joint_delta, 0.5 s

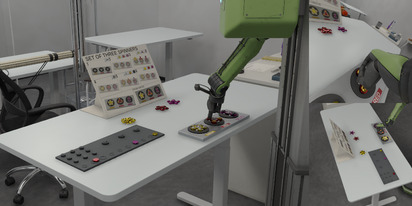R joints -43 45 71 -40 134, 79 -608 26, 13 -3 -99, -23 -97 0, 0, tips 17 40 105, 20 50 106, 6 44 65, -10 41 58. Torso joints 907. Camera 283 1114 668, 2 -95 -32, -100 -2 0

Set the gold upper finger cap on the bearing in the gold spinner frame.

R439544589470533506t500488502i498515502m500500507r500498508
